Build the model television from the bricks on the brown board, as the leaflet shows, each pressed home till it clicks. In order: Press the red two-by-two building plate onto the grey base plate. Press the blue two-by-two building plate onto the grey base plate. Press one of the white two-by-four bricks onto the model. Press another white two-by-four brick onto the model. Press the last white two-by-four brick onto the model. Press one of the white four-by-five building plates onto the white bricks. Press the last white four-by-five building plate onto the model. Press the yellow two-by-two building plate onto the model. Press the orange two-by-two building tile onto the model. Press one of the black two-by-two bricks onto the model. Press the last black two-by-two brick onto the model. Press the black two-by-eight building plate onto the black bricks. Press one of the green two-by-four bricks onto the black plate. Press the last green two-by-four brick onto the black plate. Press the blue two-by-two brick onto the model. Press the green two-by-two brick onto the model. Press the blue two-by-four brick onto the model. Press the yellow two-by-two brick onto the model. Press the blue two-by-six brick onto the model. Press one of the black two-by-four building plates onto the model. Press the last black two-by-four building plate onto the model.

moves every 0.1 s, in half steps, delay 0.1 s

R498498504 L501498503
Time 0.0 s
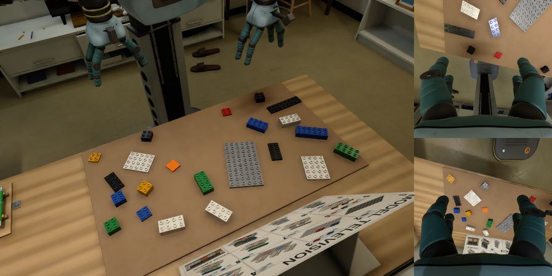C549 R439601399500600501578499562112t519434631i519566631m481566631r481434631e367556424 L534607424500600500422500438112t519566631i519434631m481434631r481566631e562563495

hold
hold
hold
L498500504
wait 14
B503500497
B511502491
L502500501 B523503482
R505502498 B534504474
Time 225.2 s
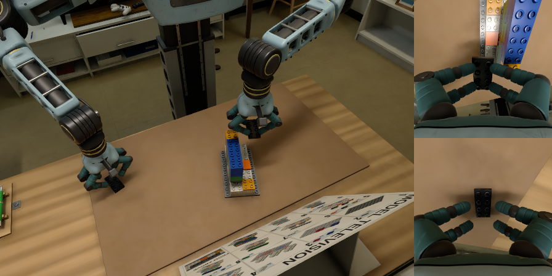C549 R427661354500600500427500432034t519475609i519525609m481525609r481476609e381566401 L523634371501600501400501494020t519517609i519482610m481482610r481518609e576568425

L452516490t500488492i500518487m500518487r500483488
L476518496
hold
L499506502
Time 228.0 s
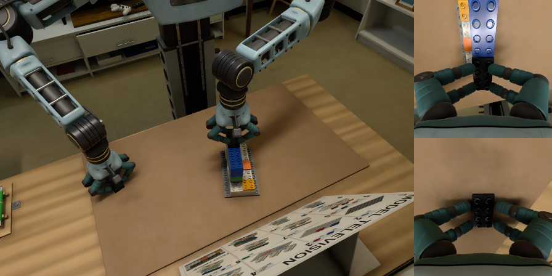C549 R427668354500600500427500432034t519475609i519525609m481525609r481476609e383570399 L512639368502600499400502494017t519514607i519482609m481482609r481518608e564571422

L503500499
L502500501
L501502498
hold
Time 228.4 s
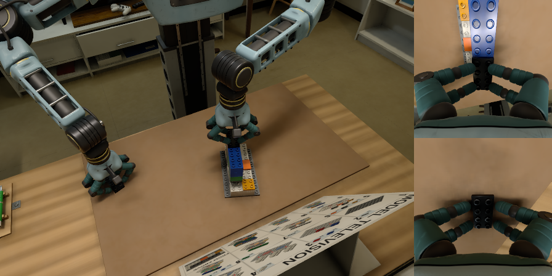C549 R427669354500600500427500432034t519475609i519525609m481525609r481476609e383570399 L512639368502600500400502494017t519514607i519482609m481482609r481518609e564571421

L501504498
hold
Rt500506500i500494500m500494500r500506500 Lt500499500i500505498m500505498r500495498
Rt500512500i500488500m500488500r500511500 Li500502499m500502499r500498499
L501502498t500501500i500499500m500499500r500501500
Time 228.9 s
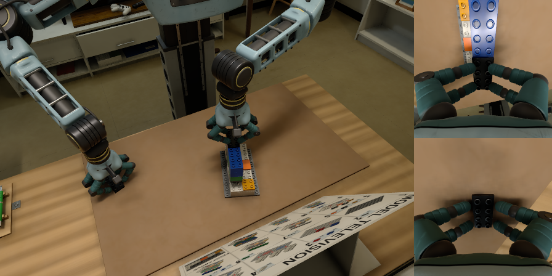C549 R427668354500600500427500432032t519476609i519524609m481524609r481477609e383570399 L512639368502600500400502494017t519515608i519482610m481482610r481518609e564571421

Rt500502498i500495497m500495498r500504498 Lt500504500i500496500m500496500r500504500
Rt500503497i500495496m500495496r500505496 L501500498t500506500i500494500m500494500r500506500
Ri500494495m500494495r500506495 L501492498t500512502i500490501m500490501r500510502
R502502501 L502482501t500513504i500494501m500494501r500510503
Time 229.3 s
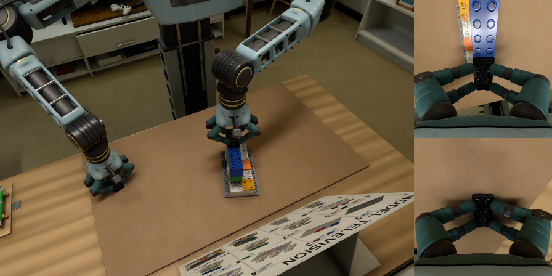C549 R427668354500600500427500432020t519482609i519518609m481518609r481482609e383569399 L512639368502600500400502494023t519517607i519478610m481478610r481521608e564571421

Rt500504497i500493496m500493496r500507496 L510464513m500497501r500506502
Rr500508496 L519454532t500502501r500501500
R502492501t500505497i500492495m500492495r500509495 L536458563i500501500
R506482502 L553474593501500503500i500501500
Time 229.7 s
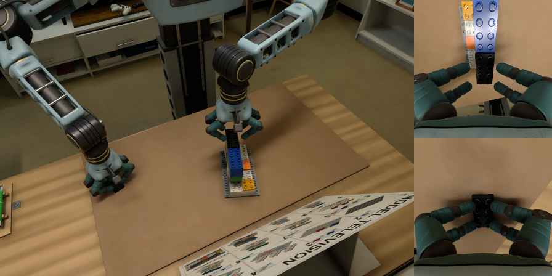C549 R427668354500600500426500432020t519482609i519518609m481518609r481482609e383569399 L514634370502600499400502494036t519526611i519474610m481474611r481526611e570568423

R521466502500504500500t500506496i500491494m500491494r500510494 L568494619i500500499
R542452503500510500500 L577512634i500500499
R573442503500516500500t500507496i500489494m500489493r500511493 L575536633i500499500
R600438502500522500500 L567558621504500502500
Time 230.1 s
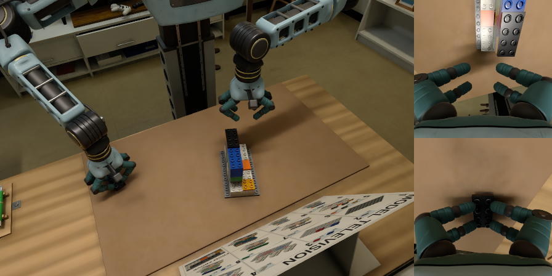C549 R431663354500600500424500435020t519482609i519518609m481518609r481482609e383569398 L525633388501600498400501494035t519526610i519475610m481474611r481526610e589568434

R620438500500528500500t500508495i500488492m500488492r500512492 L549574589
R631440500500530500500 L530580557
R637440501500532500500i500487491m500487491r500514491 L515568531
R639440501500532500500 L506550516
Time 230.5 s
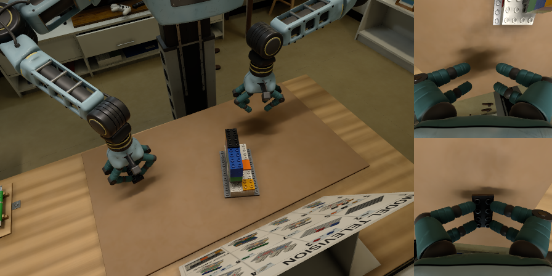C549 R450653353500600500415500447020t519482609i519518609m481518609r481482609e391572391 L533644401500600500400500494036t519526610i519474610m481474611r481526610e595573442

R641440502498532499500t500509494i500486490m500486490r500515490 L501530507
R641440502500532500500e600510441
R643440503498532499500t500510494i500485489m500485489r500516489e609508445
R643440503500532500500 L501500503
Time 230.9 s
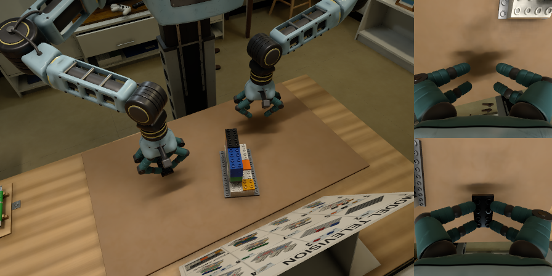C549 R473644352500600500407500463020t519482609i519518609m481518609r481482609e406575381 L533650402500600500400500494036t519526610i519474610m481474611r481526610e595574442

R643440503500532500500
R641442502500532500500
R636450502498532499500
R627464503498530499500
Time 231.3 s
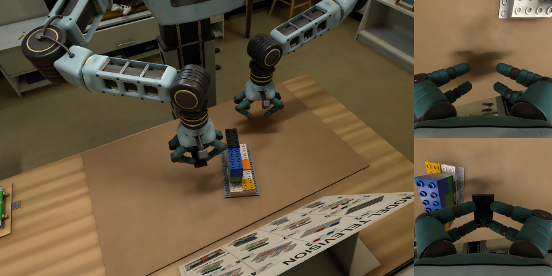C549 R496634352499600501402499481020t519483608i519519609m481516608r481483609e426575374 L533650402500600500400500494036t519526610i519474610m481474611r481526610e595574442

R601494504499524497500i500483488r500516488
R570522504499516497500
R537534501
R515530500
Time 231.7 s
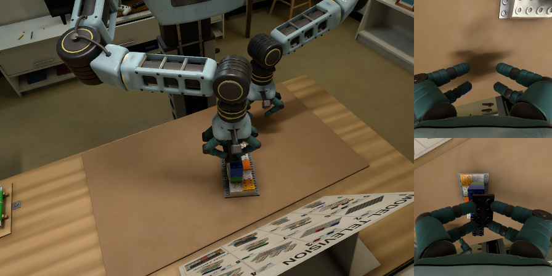C549 R512633352499600501400499493020t519483609i519519609m481515608r481483609e439576374 L533650402500600500400500494036t519526610i519474610m481474611r481526610e595574442

R504518502
hold
hold
hold
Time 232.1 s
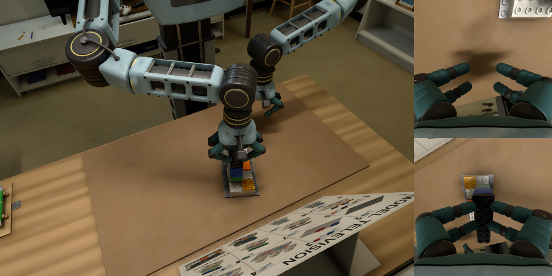C549 R513637352500600500400500494020t519483609i519519609m481515608r481483609e440577374 L533650402500600500400500494036t519526610i519474610m481474611r481526610e595574442

hold
hold
R497500501m500488492
R496500500 L497500501
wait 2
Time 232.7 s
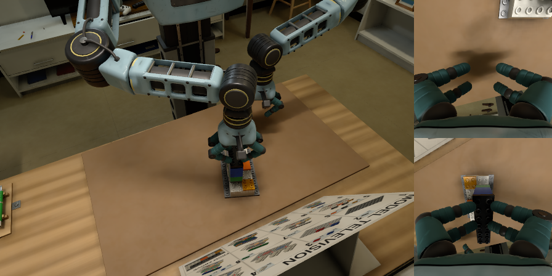C549 R513637351500600500400500494020t519483609i519519609m481515608r481483609e440577374 L533650402500600500400500494036t519526610i519474610m481474611r481526610e595574442

hold
hold
R500500504499500502500
R501502507
R501504507497498503500
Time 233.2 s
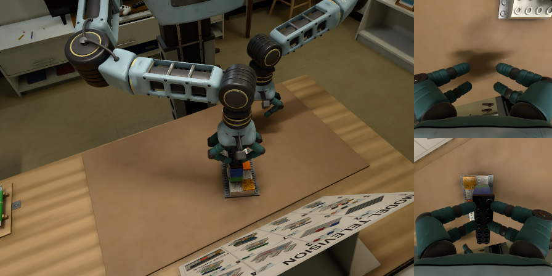C549 R513637352500600500400500494020t519483609i519519609m481515608r481483609e440577374 L533650402500600500400500494036t519526610i519474610m481474611r481526610e595574442

R501504507
R499504506
R499502506500500500500
R498502504
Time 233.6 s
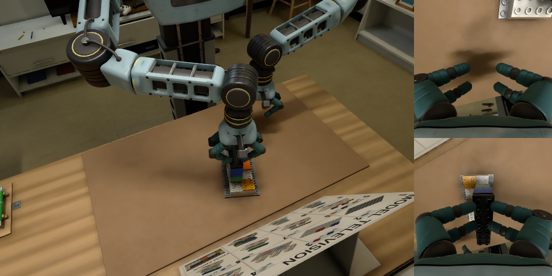C549 R513638352499600499400499493020t519483609i519519609m481515608r481483609e440577374 L533650402500600500400500494036t519526610i519474610m481474611r481526610e595574442

R498502504
R499504502
R499506502
R499508502
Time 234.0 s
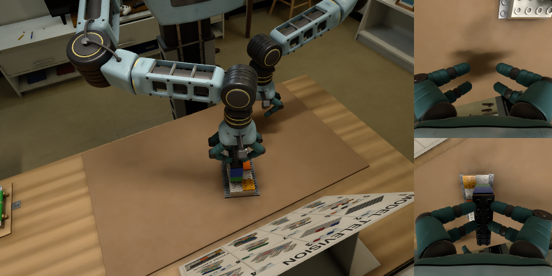C549 R513638352499600499400499494020t519483609i519519609m481515608r481483609e440577374 L533650402500600500400500494036t519526610i519474610m481474611r481526610e595574442

R499510502
R499514502i500483486m500489493r500516487
R499518502
R499522502
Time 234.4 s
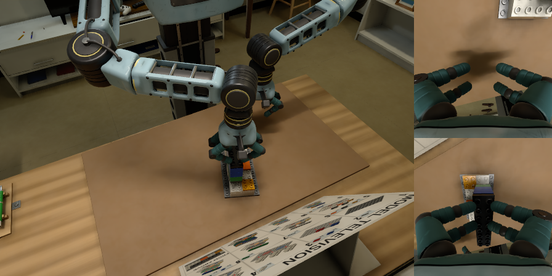C549 R513639352499600499400499494020t519483608i519519609m481515607r481483608e440578374 L533650402500600500400500494036t519526610i519474610m481474611r481526610e595574442

R499526502
R497526501
R497528501t500509493i500483488m500487491r500515489
R497532501
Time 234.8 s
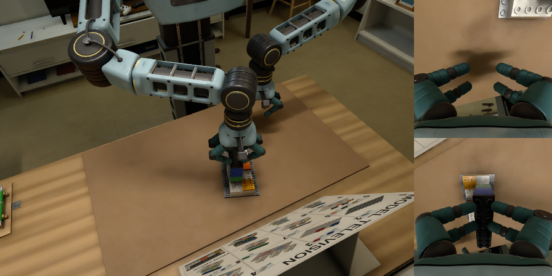C549 R513639352499600499400499494020t519483608i519519608m481515606r481483608e441578375 L533650402500600500400500494036t519526610i519474610m481474611r481526610e595574442

R497536501
R497538501
R497542501
R501502498500500500500
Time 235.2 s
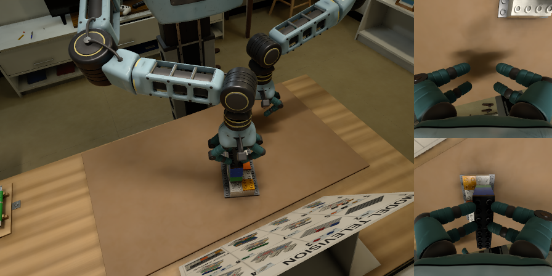C549 R513640352500600499400500493020t519483607i519519607m481515605r481483607e441578375 L533650403500600500400500494036t519526610i519474610m481474611r481526610e595574442

R500502500
hold
hold
hold
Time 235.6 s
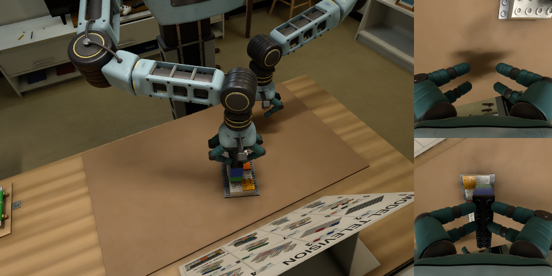C549 R513640352500600499400500493020t519483607i519519608m481515606r481483607e440578375 L533650402500600500400500494036t519526610i519474610m481474611r481526610e595575442

L499500502
R499502502499500502500t500508495i500486492m500490494r500513492 Lt500503503i500497503m500498503r500503503
Rt500503498i500494497m500496498r500505497 L504494500500490500500t500514514i500484517m500484517r500516517
Rt500499500i500501500m500501500r500499500 L508486497500478500500t500519520i500483520m500484519r500517520
R499500502t500497500i500503500m500503500r500497500 L515474496500458500500i500487516
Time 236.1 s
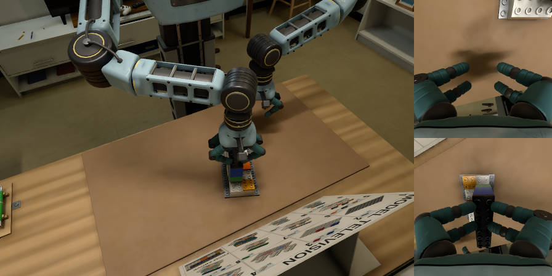C549 R513640352499600499400499493020t519483607i519519608m481515606r481483607e440578375 L533649402500600500400500492051t518534619i519467619m481467620r481533619e595574442

Rt500495500i500505500m500505500r500495500 L521464492500442500500i500491508m500491508r500509508
R498492504t500487508i500516510m500517510r500485509 L529452489500422500500
R498482504t500479519i500526523m500535525r500475523 L534444486500406500500t500501501
R494464498500506500500t500478522i500522522m500535526r500480522 L537436485500396500500
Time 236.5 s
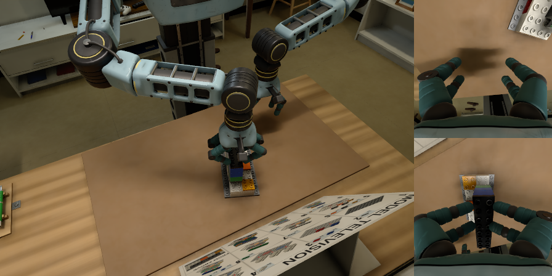C549 R513639352499600499400499493030t519477609i519524610m481519607r481478609e440578375 L536644400500600500406500465074t519545631i519455631m481455631r481545631e597573444

R488448488500514500500i500514514m500517515 L539434484501392498500
R470436468500532500500t500492507m500504505r500492506 L540434483501392498500
R451430446501552498500 L540434483501392498500
R434434426501568498500m500498500 L538436482500392500500
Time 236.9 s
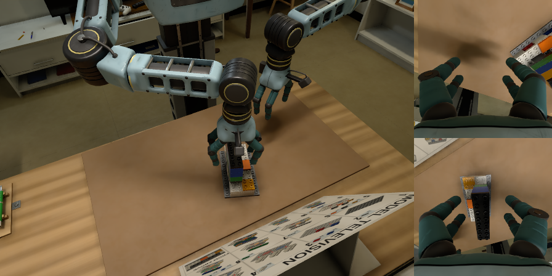C549 R512632350499600499400499501074t519455631i519545631m481548631r481457630e439575374 L543634397500600500442500418076t519546631i519454631m481454631r481546631e600570447

R424442415501578498500 L535440485500396500500e509476508
R427456418501576498500 L532450486500408500500
R435470428500568500500 L526462490501424498500
R452486449500550500500 L518480493501446498500
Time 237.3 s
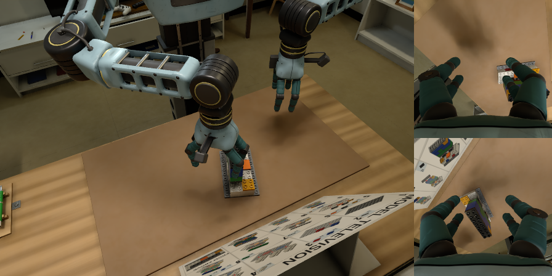C549 R499622336500600500410500544076t519454631i519546631m481546631r481454631e431570373 L549623394500600500502500400076t519546631i519454631m481454631r481546631e603566449

R470500468500532500500 L512494497501466498500
R485506485 L507502499500482500500
hold
hold
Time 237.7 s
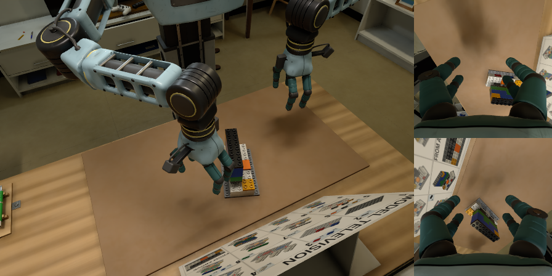C549 R494622331500600501420500560076t519454631i519546631m481546631r481454631e430570373 L551622393500600500522500402076t519546631i519454631m481454631r481546631e603566450

hold
hold
hold
hold
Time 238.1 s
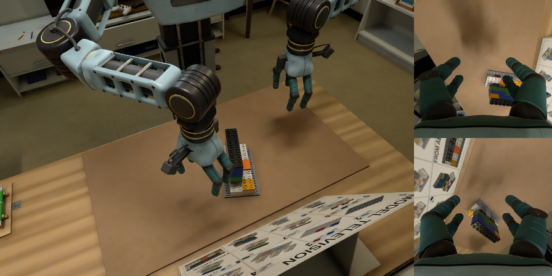C549 R494622331500600500420500560076t519454631i519546631m481546631r481454631e429570373 L551622393500600500523500403076t519546631i519454631m481454631r481546631e603566450

hold
hold
hold
hold
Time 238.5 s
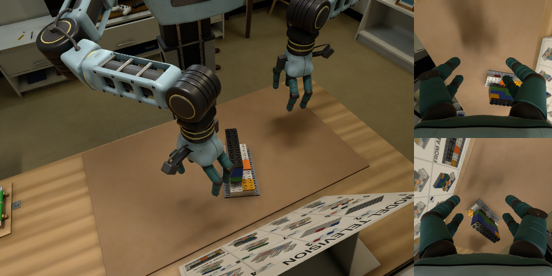C549 R494622331500600500420500560076t519454631i519546631m481546631r481454631e430570373 L551622393500600500523500403076t519546631i519454631m481454631r481546631e603566450

done
